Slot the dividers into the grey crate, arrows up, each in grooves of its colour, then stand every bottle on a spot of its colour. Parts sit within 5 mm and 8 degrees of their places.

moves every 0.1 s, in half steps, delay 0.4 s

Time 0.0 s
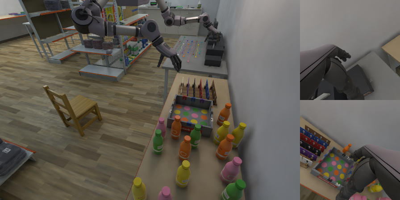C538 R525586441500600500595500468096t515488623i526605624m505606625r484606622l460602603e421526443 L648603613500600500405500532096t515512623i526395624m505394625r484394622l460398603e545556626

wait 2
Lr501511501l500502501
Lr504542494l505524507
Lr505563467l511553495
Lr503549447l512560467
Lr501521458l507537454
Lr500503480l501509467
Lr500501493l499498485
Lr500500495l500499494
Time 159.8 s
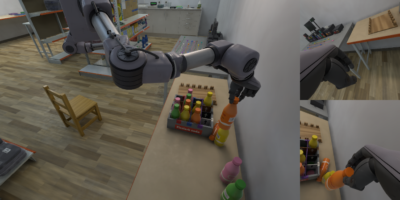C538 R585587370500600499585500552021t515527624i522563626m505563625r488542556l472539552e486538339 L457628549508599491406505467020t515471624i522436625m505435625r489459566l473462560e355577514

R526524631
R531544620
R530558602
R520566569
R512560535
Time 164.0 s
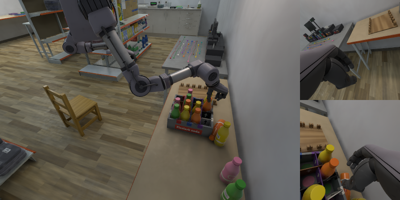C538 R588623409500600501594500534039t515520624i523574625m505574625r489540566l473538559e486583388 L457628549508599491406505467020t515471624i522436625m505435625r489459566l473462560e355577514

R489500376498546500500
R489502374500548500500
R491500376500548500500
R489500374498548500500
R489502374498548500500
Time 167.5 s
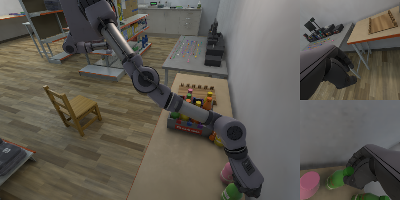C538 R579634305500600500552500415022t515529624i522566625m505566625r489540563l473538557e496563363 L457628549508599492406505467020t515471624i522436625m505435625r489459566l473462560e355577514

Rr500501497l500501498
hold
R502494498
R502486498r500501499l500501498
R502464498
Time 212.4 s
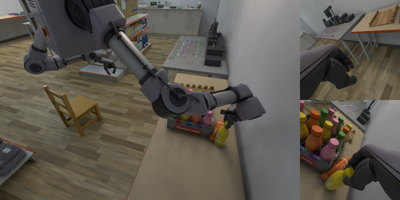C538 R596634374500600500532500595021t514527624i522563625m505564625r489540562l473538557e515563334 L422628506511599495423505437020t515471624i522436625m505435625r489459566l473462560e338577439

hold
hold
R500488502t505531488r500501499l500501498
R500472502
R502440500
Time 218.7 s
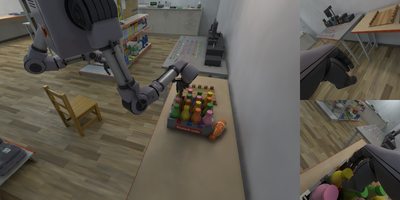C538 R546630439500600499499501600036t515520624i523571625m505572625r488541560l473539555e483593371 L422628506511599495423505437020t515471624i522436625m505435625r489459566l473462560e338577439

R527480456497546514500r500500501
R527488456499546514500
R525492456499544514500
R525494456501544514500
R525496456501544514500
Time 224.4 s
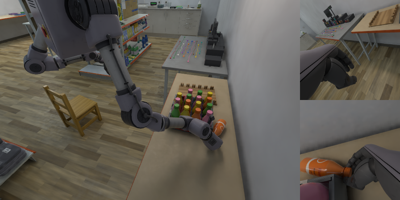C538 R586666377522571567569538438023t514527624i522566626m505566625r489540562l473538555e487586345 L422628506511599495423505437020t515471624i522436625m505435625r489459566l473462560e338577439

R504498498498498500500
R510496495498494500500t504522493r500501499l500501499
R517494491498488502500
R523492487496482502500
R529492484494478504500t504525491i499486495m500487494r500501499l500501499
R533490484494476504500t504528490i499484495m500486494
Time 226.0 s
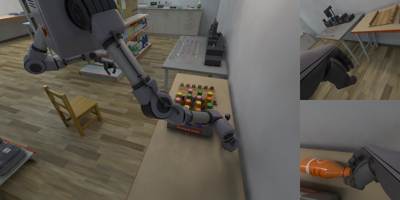C538 R598662372497578562583537458022t513528624i522565625m505565625r488543556l472540551e505578347 L422628506511599495423505437020t515471624i522436625m505435625r489459566l473462560e338577439

R506482500488494505500
R510474495484494507500
R506474494482494507500
R506472492480494507500
R503472490478492507500
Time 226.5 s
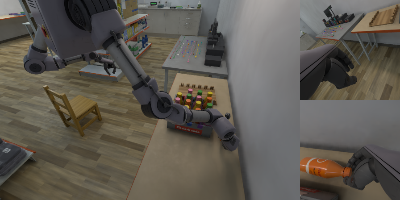C538 R598661372495580560583536459022t514528624i522565625m505565625r488543556l472540551e505578347 L421628506511599495423505437020t515471624i522436625m505435625r489459566l473462560e338577439

R505468490476490507500
R505466488474490508500
R505464490470488508500
R504462494468488508500
R504462500464488508500
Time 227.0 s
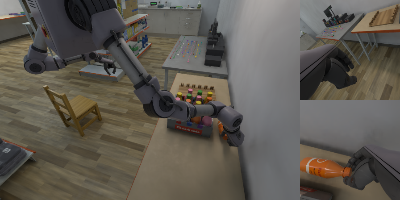C538 R599654369486589544584534457022t514528624i522565625m505565625r488543556l472540551e507577347 L422628506511599495423505437020t515471624i522436625m505435625r489459566l473462560e338577439

R502464502464486508500
R502464508462486508500
R501466510460486506500
R499472514460486506500
R497476516460486504500
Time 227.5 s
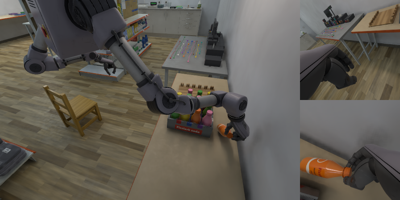C538 R600644366476596515586528457022t514528624i522565625m505565625r488543556l472540551e510576350 L422628506511599495423505437020t515471624i522436625m505435625r489459566l473462560e338577439

R493480520460486504500
R491484521462486502500
R489488521464486502500
R489490519466488500500
R487494519468488500500
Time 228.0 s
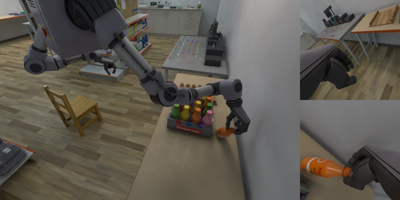C538 R600636368472593477590517460022t514528624i522565625m505565625r488543556l472540551e513578364 L422628506511599495423505437020t515471624i522436625m505435625r489459566l473462560e338577439

R487498519470490500500
R489500521474490500500
R489500521476490497500
R491500521478492497500
R493502522482494497500t503531488
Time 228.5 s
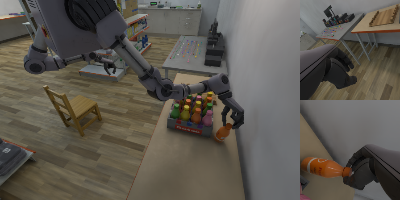C538 R597633372476581446594507467022t515528624i522565625m505565625r488543556l472540551e510580377 L422628506511599495423505437020t515471624i522436625m505435625r489459566l473462560e338577439

R495500524484494499500
R495498522486494499500
R499498514492496498500
R500498504
hold
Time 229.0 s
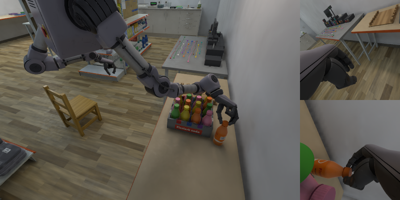C538 R594633377482568429596499474022t514528624i522565625m505565625r488543556l472540551e507581385 L422628506511599495423505437020t515471624i522436625m505435625r489459566l473462560e338577439

hold
hold
hold
R500502500
R500504500
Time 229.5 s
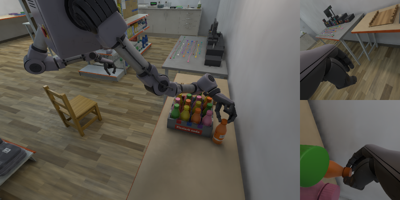C538 R594633380484565425597497476022t514528624i522565625m505565625r488543556l472540551e507581389 L422628506511599495423505437020t515471624i522436625m505435625r489459566l473462560e338577439

R500504500
R502502500
hold
hold
hold
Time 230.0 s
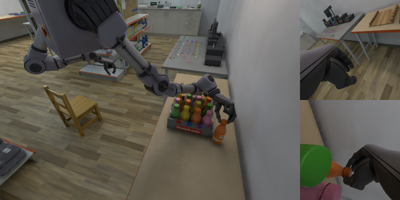C538 R594634380484565426597497476022t514528624i522565625m505565625r488543556l472540551e507581389 L422628506511599495423505437020t515471624i522436625m505435625r489459566l473462560e338577439

Rt501516495i499491497m500492497
R500496500t501500500i500499500m500499500
Rt500499500i500501500m500501500
Ri500501500
R500498500t499501500i500501500m500501500
Rt499500500i500501500m500501500
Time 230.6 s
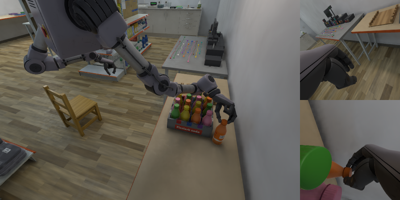C538 R594634379484565426597497476023t513527624i522565625m505565625r488543556l472540551e507581389 L422628506511599495423505437020t515471624i522436625m505435625r489459566l473462560e338577439

Rt500496500i500505500m500505500
Rt501493500i501507500m500508500r500498505l500499504
R500494500t501495500m500506500r500499505
R500478500t501498500i500502500r500500506l500499504
R500466500r500499505l500499504
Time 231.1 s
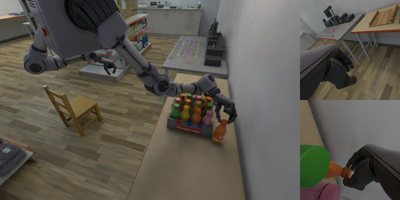C538 R594633379484565426597497476028t513525625i522568626m505568626r488543556l472540551e507581389 L422628506511599495423505437020t515471624i522436625m505435625r489459566l473462560e338577439

R500466500m500499500r500499505l500499504
R502472494504502498500r500499503l500499503
R505480480516506491500
R506484470527508486500l500500501
R506486468535506486500
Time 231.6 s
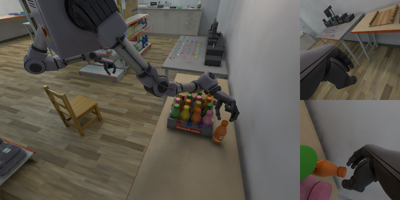C538 R594628380484565426597497476040t514519625i523574626m505575626r489541564l473538557e506582387 L422628506511599495423505437020t515471624i522436625m505435625r489459566l473462560e338577439

R504486474541502486500
R505486482545498485500
R503490488547492487500
R502498498548488491500
R498506506544486493500
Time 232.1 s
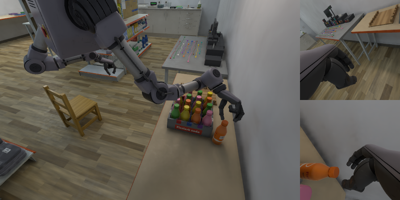C538 R595624374488580442595494471039t515519625i523574626m505574626r489540566l473538559e505584377 L422628506511599495423505437020t515471624i522436625m505435625r489459566l473462560e338577439

R495512510542484496500
R493514512538486500500
R491512513534488500500
R493508510526490500500
R494504504
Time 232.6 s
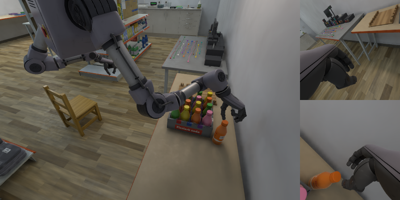C538 R596624375499598478597496477039t515519625i523574626m505574626r489540566l473538559e501583353 L422628506511599495423505437020t515471624i522436625m505435625r489459566l473462560e338577439

hold
hold
hold
R500512496
R500526496t500502500i500498500m500497500
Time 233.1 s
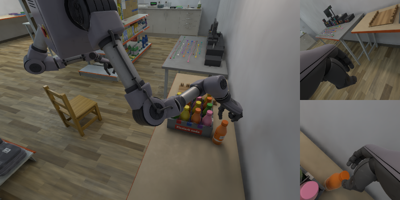C538 R594626378500600500599500485039t515519625i523574626m505574626r489540566l473538559e498579340 L422628506511599495423505437020t515471624i522436625m505435625r489459566l473462560e338577439

R498536496t500506500i499494500m500494500
R498536500
R500526500t500505500i499494500m500494500
Rt500505500i499494500m500494500
Rt500505500i499494500m500494500
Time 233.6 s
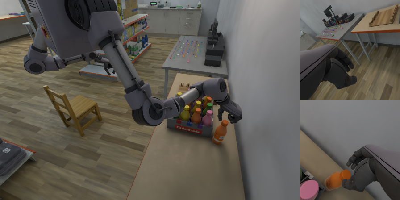C538 R594630377500600500599500485037t515520625i523572626m505572626r489540566l473538559e498579340 L422628506511599495423505437020t515471624i522436625m505435625r489459566l473462560e338577439

Rt501500500m500500499
Rt501513497i500494498m500494497r500500499l500500499
Rt503526492i499489496m500488495r500500497l500500497
Rt503530489i499487495m500486494
Rt502523492i499489496m500488495r500500497l500500498
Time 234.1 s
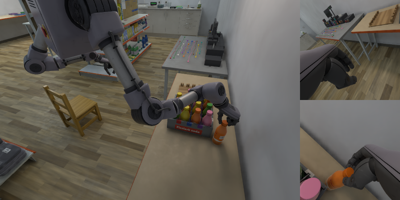C538 R594634377500600500599500485024t514525625i522564626m505565626r489540566l473538559e497581343 L422628506511599495423505437020t515471624i522436625m505435625r489459566l473462560e338577439

R500498500r500500497l500500498
R500488500i499488496l500500498
R500472500t502523492r500500497l500500498
R502438500t502525491i499487496m500487495l500501498
R504406500t503527490m500486494r500501497l500501498
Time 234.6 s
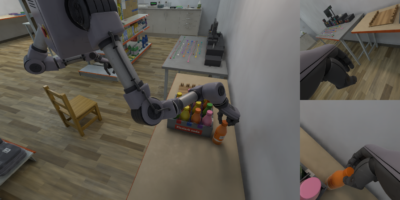C538 R594634377500600500599500485021t515528624i522564625m505565625r489540562l473538556e497581343 L422628506511599495423505437020t515471624i522436625m505435625r489459566l473462560e338577439

R504380500t503530488i499485494m500485493l500501498
R502368502t504531488i499484494m500484493r500501498l500501498
R498366506500498502500r500501499
R491376517500492502500r500501499l500501499
R475396546500482500500r500501499
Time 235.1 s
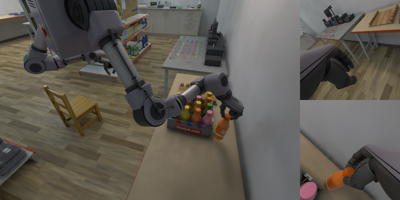C538 R594620377500600500599500485021t515528624i522564625m505565625r488541558l473539553e499577337 L422628506511599495423505437020t515471624i522436625m505435625r489459566l473462560e338577439

R458420575500472500500
R444446597500462502500
R438466610500456502500
R435482616500454502500
R435492618500454500500
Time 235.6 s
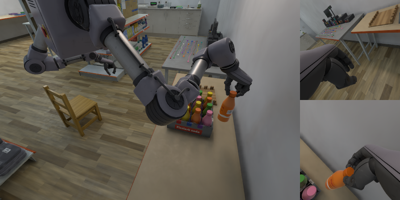C538 R591589384501600500600499494021t515528624i522563625m505565625r488543556l472540551e510560325 L422628506511599495423505437020t515471624i522436625m505435625r489459566l473462560e338577439

R435496616500454500500
R435498616500452500500
R433500618500452502500
R435504616500454502500
R435508614500454500500
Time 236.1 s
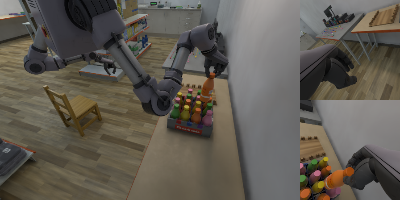C538 R574583413500600500594500533021t515528624i522563625m505565625r488543555l472540551e505580353 L422628506510599495423505437020t515471624i522436625m505435625r489459566l473462560e338577439

R438512606500456500500
R455518581500468500500
R471522552500482500500
R487514523502492500500
R496506506
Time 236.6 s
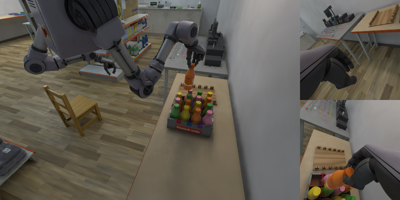C538 R556584444500600500572500570021t515528624i522563625m505565625r488543555l472540551e489589394 L422628506510599495423505437020t515471624i522436625m505435625r489459566l473462560e338577439

hold
R500498500500500500500
R500500502
R498510502496500496500
R496520502493500490500
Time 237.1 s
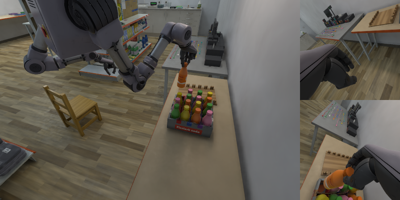C538 R551588453500600500563500578021t515528624i522563625m505565625r488543555l472540551e480588406 L422628506511599495423505437020t515471624i522436625m505435625r489459566l473462560e338577439

R494526502496500492500
R496534500
R500560500
R502592500
R500610500
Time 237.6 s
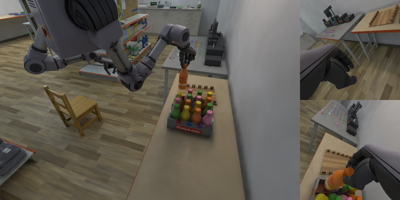C538 R550591454504600498562499578021t515528624i522563625m505565625r488543555l472540551e477588407 L422628506511599495423505437020t515471624i522436625m505435625r489459566l473462560e338577439

R500610498
R500608500
R500604500
R500578500
R500548500
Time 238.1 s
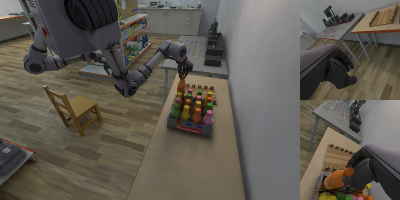C538 R550612454504600497562500578021t515528624i522563625m505565625r488543555l472540551e470591400 L422628506511599495423505437020t515471624i522436625m505435625r489459566l473462560e338577439

R502520500
hold
hold
hold
Rt502524492i499488496m500488495
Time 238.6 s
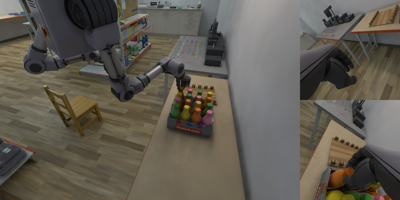C538 R550633454505600497562499578021t515528624i522563625m505565625r488543555l472540551e466593394 L422628506511599495423505437020t515471624i522436625m505435625r489459566l473462560e338577439

R498496500t501508498i500496499m500496499
Rt500499500i500501500m500501500
hold
R502498502i500501500
Rt500500499m500501500
Rt500498500i500503500m500503500
Rt500494500i501506500m500507500r500499503l500499502
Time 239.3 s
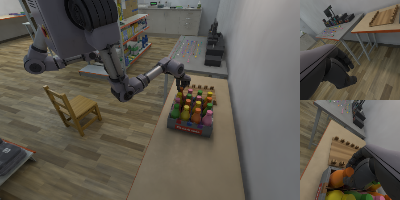C538 R550633454505600497563499578025t514526624i522565625m505566626r488543555l472540551e466593394 L422628506511599495423505437020t515471624i522436625m505435625r489459566l473462560e338577439

R500488500t501494500i501507500m500507499r500499505l501498505
R500464500m500504499r500499506l501498506
R502436496t500499500i500503500m500501500r500499506l500499505
R505406488r500499505l500500503
R509388475l500500502
